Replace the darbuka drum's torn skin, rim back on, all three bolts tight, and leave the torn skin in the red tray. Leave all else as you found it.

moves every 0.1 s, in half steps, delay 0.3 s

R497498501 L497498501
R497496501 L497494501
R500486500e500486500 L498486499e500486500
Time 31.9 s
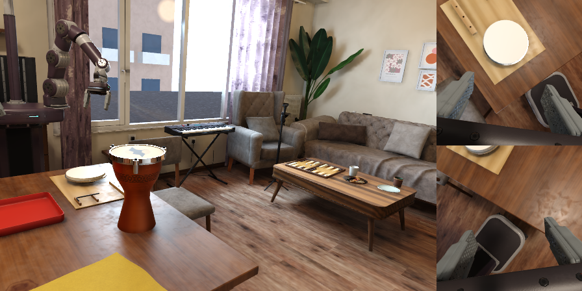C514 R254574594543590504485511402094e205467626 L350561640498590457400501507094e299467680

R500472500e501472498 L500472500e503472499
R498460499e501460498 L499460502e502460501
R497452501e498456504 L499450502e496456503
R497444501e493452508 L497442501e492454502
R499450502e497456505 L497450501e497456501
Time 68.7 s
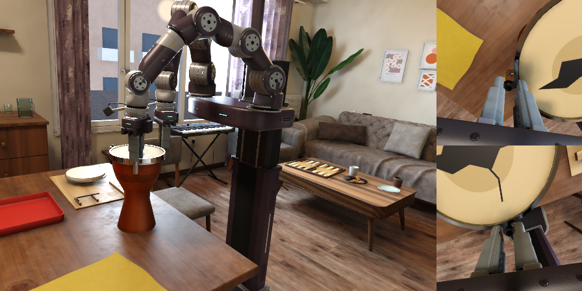C514 R455574525500600500470500595018e465454557 L440573481500600500544500590018e484467506

R501500503500614500500 L502498501500614500500
R501500503500612500500 L502498501500612500500
R502498501500612500500 L502498501500612500500
R502498501500614500500 L501498503499614502500
R502498501498614499500 L501498503499614502500
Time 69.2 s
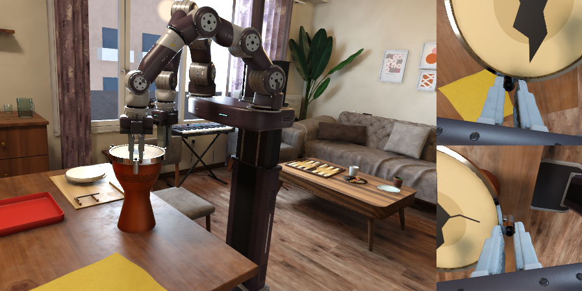C514 R455574525500600500567500574018e465455557 L440573481500600500600500507018e485467506

R501498503499612497500 L502498501500612500500
R501498503501612498500 L502498501500612500500
R501498503500614500500 L501498503499614502500
R502500501500614500500 L501498503499614502500
R502500501498612499500 L502498501500612500500
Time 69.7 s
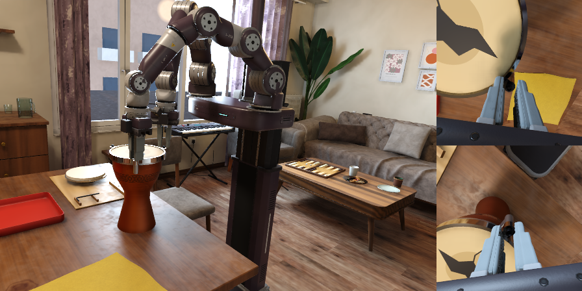C514 R455574525500600500598500479018e465455557 L440573481500600500556500417018e485468506

R501498503498614499500 L502498501500614500500
R501498503501614498500 L502498501499614502500
R501498503501614498500 L501498503499614502500
R502498501498612499500 L501498503499612502500
R502498501498612499500 L501498503499612502500
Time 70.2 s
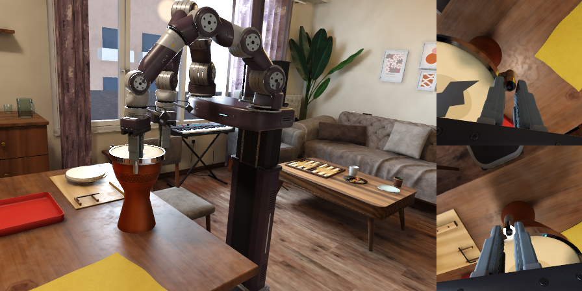C514 R455574525500600500531500405018e465455557 L440573481500600501456500410018e485468505

R503498504500614500500 L502498501499614502500
R501498503500614500500 L502498501497614501500
R502500501500614500500 L502498501499614502500
R502500501500614500500 L501498503499614502500
R502498501500612500500 L502498501499612502500
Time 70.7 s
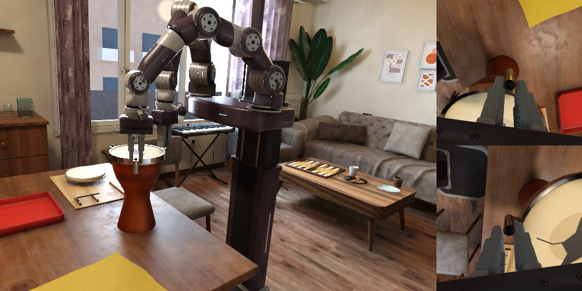C514 R455574525500600500434500425018e465455557 L440573481500600500400500492018e485468506

R502498501498606499500 L504498502499606502500
R501498503498568499500 L504498502500568500500
R501498503500524500482 L501498503500524500482
R502498501500500500500 L499498502500500500500
R502498501499484502500 L501498503500484500500
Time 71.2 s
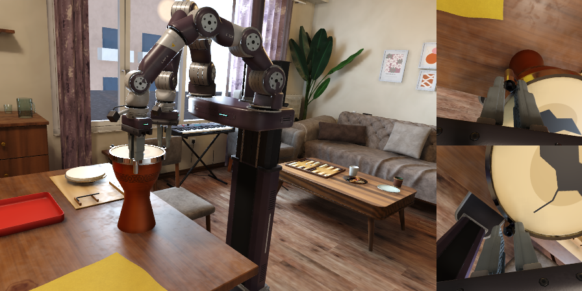C514 R455574525500600500400500507018e465455557 L441573481500600500433500574018e485468506

R502498501499446502500 L501498503500446500500
R502498501500410500500 L501498503500410500500
R502498501500390500500 L501498503500390500500
R502498501500386500500 L502498501500388500500
R502498501499386502500e497498494 L502498501501386498500e500504500
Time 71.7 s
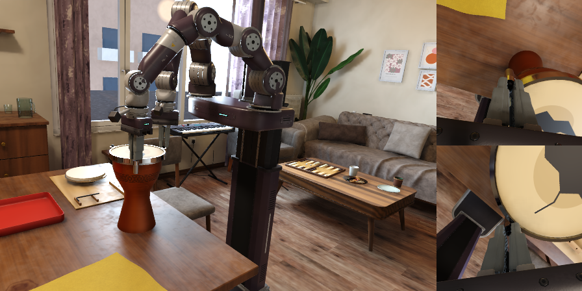C514 R455574525500600500404500473009e465455557 L440572481500600500412500547009e485468506

R502498501499388502500 L502498501501388498500
R502498501500388500500 L502498501501388498500
R502498501500388500500 L504498502500388500500
R502498501499388502500 L504498502500388500500
R502498501499388502500 L504498502501388498500
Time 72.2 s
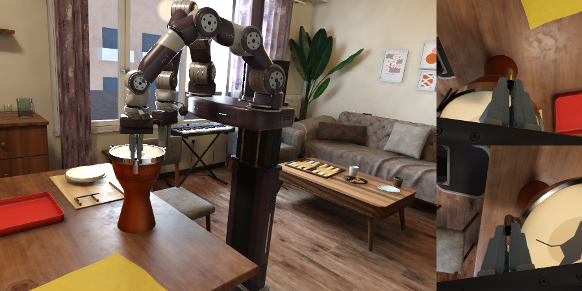C514 R455574525500600500475500403009e465454556 L440572481500600500415500448009e485468506

R502498501501388503500 L504498502501386498500
R502498501502386501500 L504498502501386498500
R502498501500388500500 L503498504503388499500
R502498501500388500500 L503498504503388499500
R502498501499386502500 L503498504503386499500
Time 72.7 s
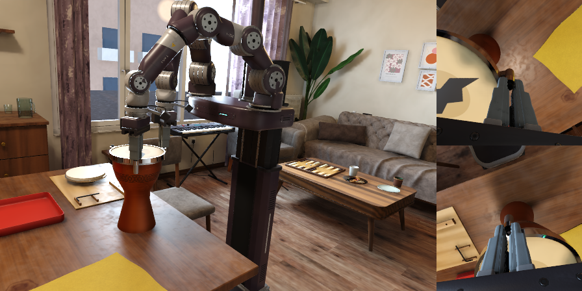C514 R455574525500600500571500429009e465454556 L440572481500600499502499400009e485468506

R502498501499386502500 L503498504503386499500
R502498501499388502500 L503498504503388499500
R502498501499388502500 L503498504503388499500
R502498501499388502500 L502498505501388498500
R502498501499388502500 L502498505500388500500
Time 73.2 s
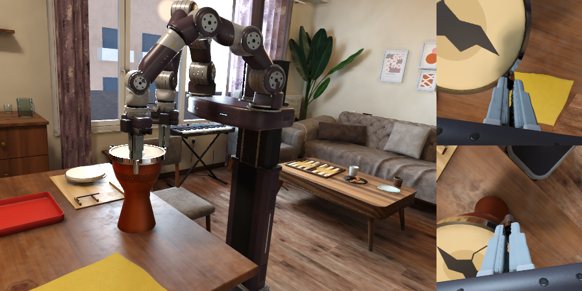C514 R455574525500600500597500525009e465454557 L440572480500600499587500450009e485468506

R502498501499386502500 L502498505500386500500
R502498501499388502500 L502498505502388501500
R502498501499388502500 L502498505502388501500
R502498501500388500500 L502498505503386499500
R502498501500388500500 L502498505503386499500
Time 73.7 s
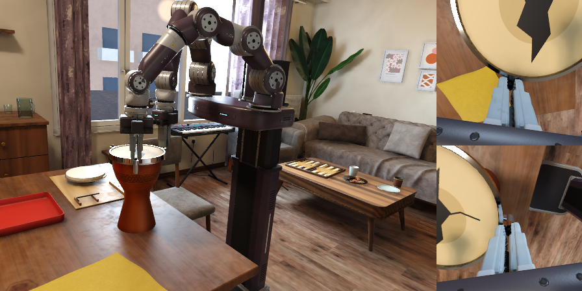C514 R455574525500600500528500596009e465454557 L440572480500600499587500549009e485468506

R502498501497388501500 L500498504500388500500
R502498501497386501500 L500498504500388500500
R502498501500394500500 L500498504500396500500
R502498501500434500500 L500498504502434501500
L501498503502474501500
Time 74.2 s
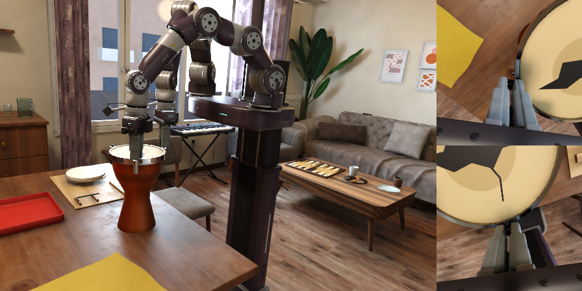C514 R455574525500600500431500573009e465454557 L441572481500600499501501600009e485468506

hold
R502498501498500499500
hold
Le490498497
hold
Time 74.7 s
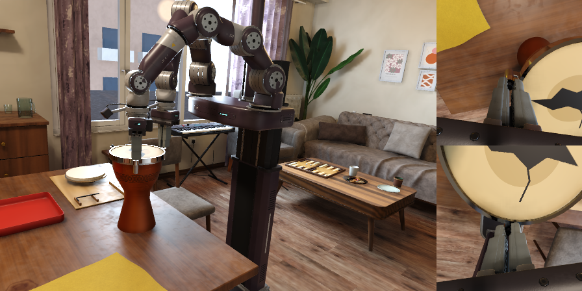C514 R455574525500600500413500550009e465454557 L441572481500600500472500596009e485468506

hold
R502498501500546500510 L501498503500546500510
R502498501500592500508 L501500503500592500508
R500498500500612500500 L501500503500612500500
R500498500498614499500 L502498501499614502500
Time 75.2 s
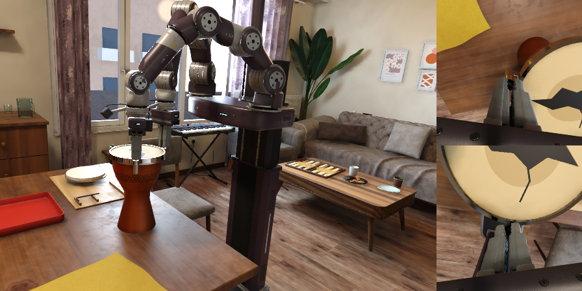C514 R455574525500600500420500560009e465454557 L440572481500600500484500599019e485467506

R501498503498614499500 L502498501501614503500
R501498503500612500500 L501498503500612500500
R501500503501612498500 L501498503500612500500
R502500501500614500500 L502498501500614500500
R502498501500614500500 L502498501499614502500
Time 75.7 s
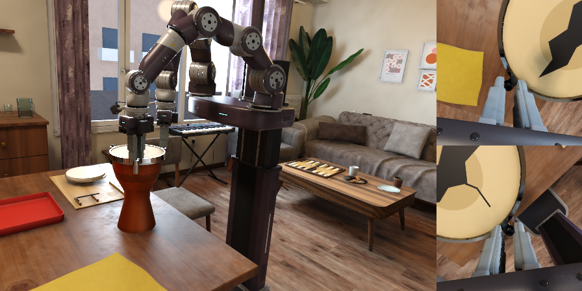C514 R455573525500600500511500599017e465454557 L440572481500600500577500564017e485467506

R502498501500612500500 L502498501499612502500
R501498503498612499500 L501498503500612500500
R501500503499614497500 L501498503500614500500
R501498503501614498500 L501498503499614502500
R502498501500612500500 L502498501499612502500
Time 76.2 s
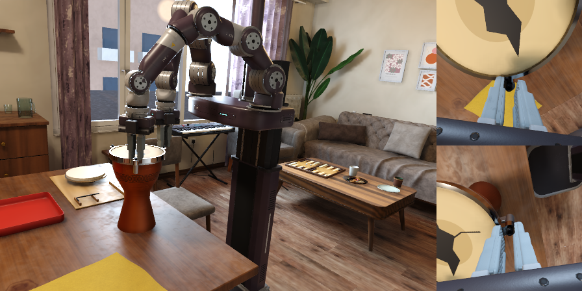C514 R455574525500600500591500541017e465454557 L440572481500600500594500466017e485467506

R502498501500614500500 L504500502500614500500
R503498504499614497500 L502498501500614500500
R501498503499614497500 L502498501499614502500
R501500503500612500500 L501498503499612502500
R502498501500614500500 L501498503497614501500
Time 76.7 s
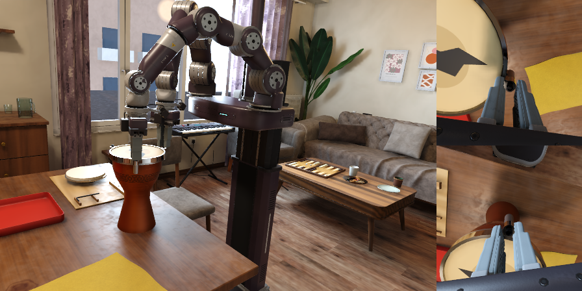C514 R455573525500600500581500441017e465454557 L440572481500600500517500401017e485468506

R502498501500614500500 L502498501497614501500
R502498501500614500500 L502498501499614502500
R502500501498612499500 L501498503500612500500
R502498501498614499500 L501498503499614502500
R501498503500612500500 L502498501499612502500
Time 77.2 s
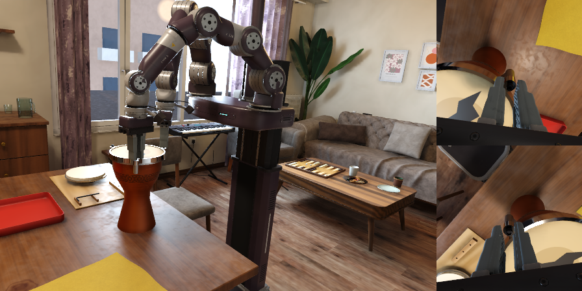C514 R455574525500600501490501401017e466454557 L440572481500600500424500435017e485468506

R501498503500612500500 L502498501499612502500
R502498501498612499500 L502498501499612502500
R502498501498614499500 L501498503499614502500
R501498503500606500500 L501498503499606502500
R501498503500568500500 L501498503500568500500
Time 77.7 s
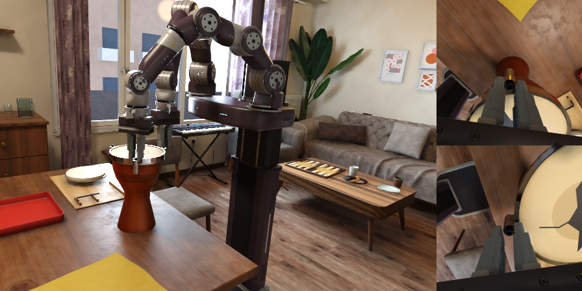C514 R455574525500600500409500459017e465454557 L440572481500600500406500534017e485468506

R502498501500526500483 L502498501500526500483
R502500501500500500500 L502498501500500500500
R502500501500484500500 L502498501500484500500
R501500503500448500500 L501498503500448500500
R501500503500410500500 L501498503500410500500
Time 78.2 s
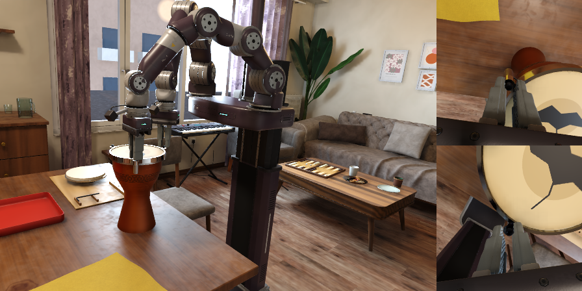C514 R455574525500600500400500508008e465454557 L440572481500600500434500575008e485468506

R501498503499390502500 L501498503500392500500
R501498503499386502500 L501498503501386498500
R501498503500388500500 L502498501501388498500
R501498503502388501500 L502498501501388498500
R501498503501386503500 L502498501501386498500
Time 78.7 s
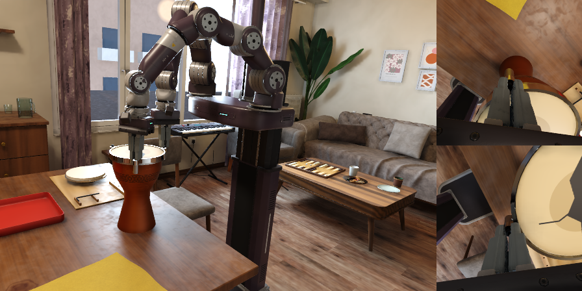C514 R455573525500600500423500436008e466454557 L440572481500600500400500507008e485468506

R499498502499388502500 L502498501501388498500
R499498502500388500500 L504498502501388498500
R500498500500388500500 L504498502501388498500
R500498500499388502500 L504498502501388498500
R500498500499388502500 L503498504501388498500
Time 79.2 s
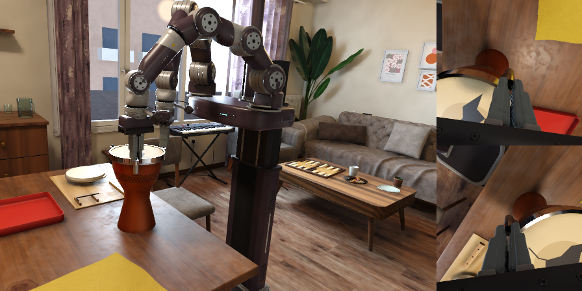C514 R455573525500600500516500401008e465454557 L440572481499600500443500418008e485468506

R500498500499386502500 L503498504501386498500
R501498498499386502500 L503498504501386498500
R501498498499386502500 L503498504503386499500
R501498498499388502500 L503498504503388499500
R503498499499386502500 L503498504503386499500
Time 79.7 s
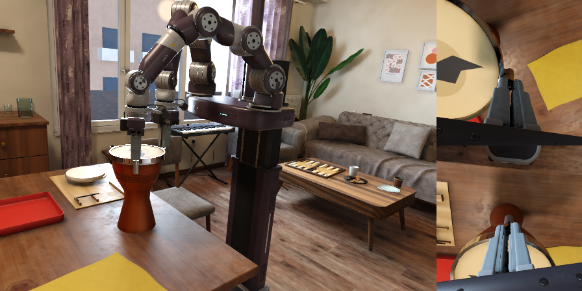C514 R455573526501600500593500464008e465454557 L440572480500600499542499409008e485468506

R503498499497388501500 L502498505503388499500
R503498499497386501500 L502498505503386499500
R503498499499386502500 L502498505501386498500
R503498499499388502500 L502498505500388500500
R503498499499390502500 L502498505500388500500
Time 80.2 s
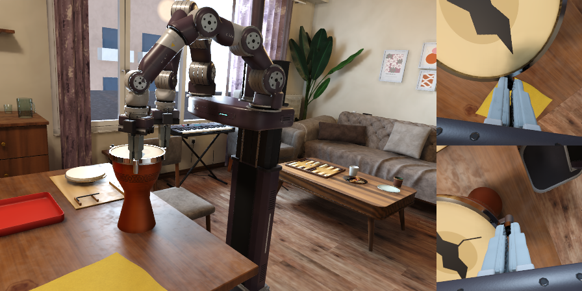C514 R455573525501600500578499562008e465454558 L440572480500600500599500490008e485468506

R502498501497388501500 L502498505502388501500
R502498501498386499500 L503498504502388501500
R502498501500386500500 L503498504503388499500
R502498501499386502500 L503498504501386498500
R502498501499388502500 L503498504501386498500
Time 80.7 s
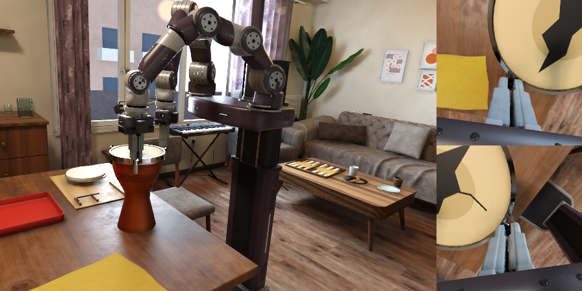C514 R455573525501600500487500599008e465454558 L440572480500600500560500580008e485468506

R502498501499396502500 L501498503500394500500
R501498503500432500500 L501498503500432500500
hold
R501500503500496500500
L501498503500500500500
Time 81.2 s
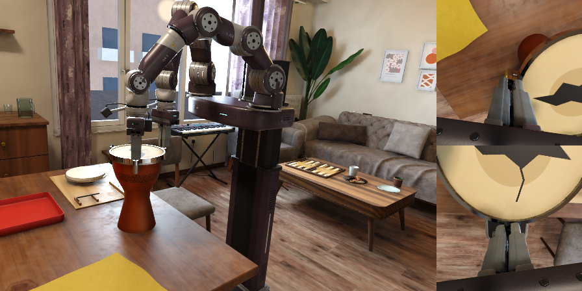C514 R455573525500600500414500551008e466455557 L440572481500600500474500596008e485468506

hold
R501500503500500500510 L501498503500500500510
hold
hold
L502498501
R502496501500508500500 L502498501500508500500
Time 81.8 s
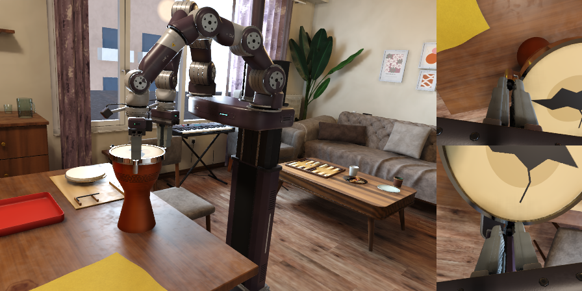C514 R455574525500600501413500549018e465455557 L440572481500600500472500596018e485468506

R502488501500544500500 L502498501500546500500
R502482501500582500500 L502498501500588500500
R501480503500600500500 L501498503499610502500
R498478504500604500500 L501498503499612502500
R495478504500606500500 L502498501499612502500
R492480507500606500500 L502498501500614500500
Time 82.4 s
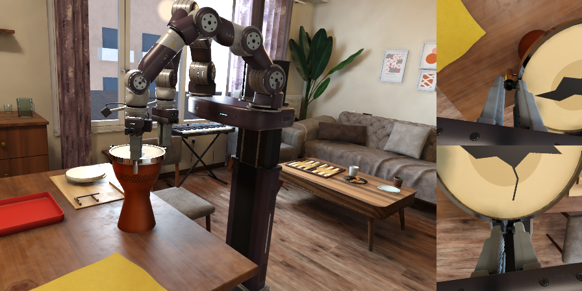C514 R455571525500600500439500579018e466453559 L440572481500600500515500599018e485468506

R485486510500604500500 L502498501500614500500
R480494512500604500500 L501498503499614502500
R474498513500604500500 L501498503499612502500
R470500513500604500500 L501498503500612500500
R468500512498606499500 L502498501500614500500
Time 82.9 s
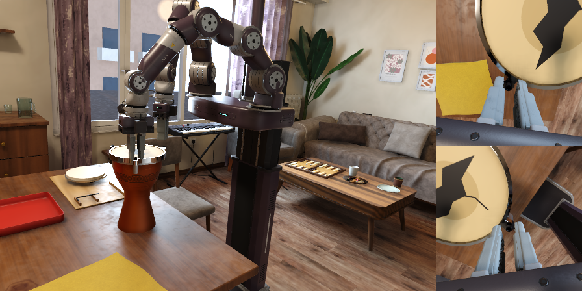C514 R452567527500600500531500595018e465450562 L440572481500600500593500537018e485468506

R466498511498604499500 L502500501499614502500
R462498511500606500500 L502500501499614502500
R461498508501604498500 L504498502500612500500
R460498506500604500500 L504498502500614500500
R460498503500604500500 L502498501499612502500
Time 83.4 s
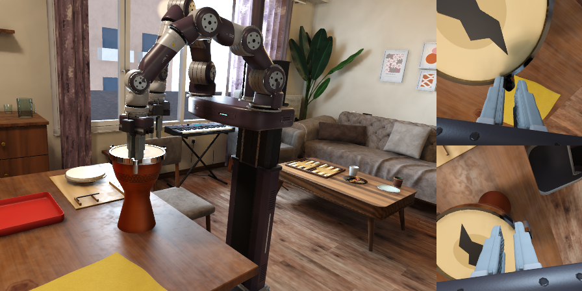C514 R443567529500600499596500528018e460450564 L440572481500600500578500438018e485468506

R459498500500606500500 L502498501499614502500
R459498496500604500500 L502498501497614501500
R458498493500604500500 L501498503497614501500
R460498489500606500500 L501498503500614500500
R462498486500604500500 L502498501500612500500
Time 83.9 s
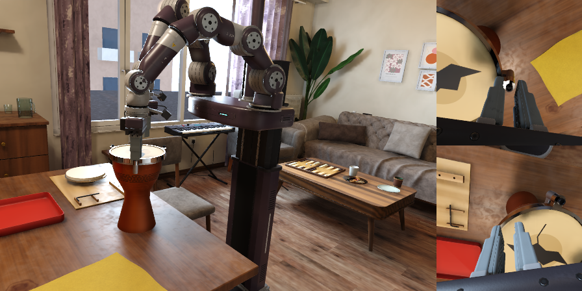C514 R432567530500600500578500437018e454452564 L440572481500600500486500401018e485468506

R463498484500606500500 L502498501499614502500
R467498482500606500500 L502498501499614502500
R468498480499606502500 L504498502499614502500
R469498478499604502500 L502498501499612502500
R473498478497604501500 L502498501499612502500
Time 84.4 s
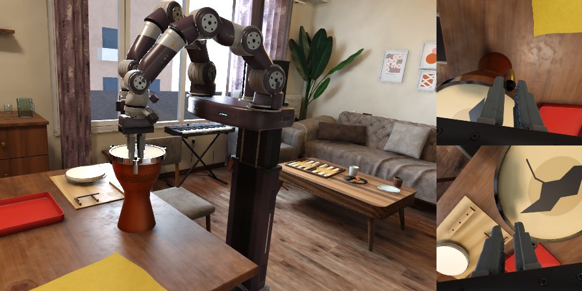C514 R421567526500600501492501400018e448456562 L440572481500600500407500462018e485468506

R478498478497604501500 L502498501499614502500
R481498480500604500500 L502498501499606502500
R484498484500606500500 L502498501500568500500
R487498486500604500500 L502498501500524500500
R491498491500604500500
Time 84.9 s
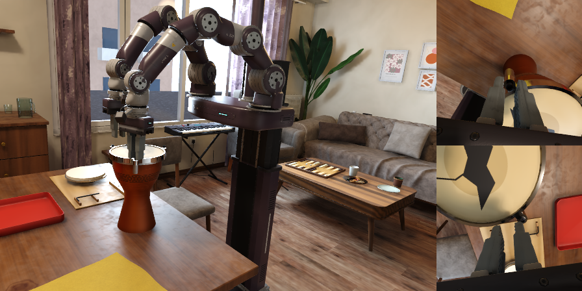C514 R414567520500600500413500450018e444461559 L440572481500600500421500561018e485468506

R496500495499598502500
R500498500499562502500
R502498501
hold
R502498501500500500500
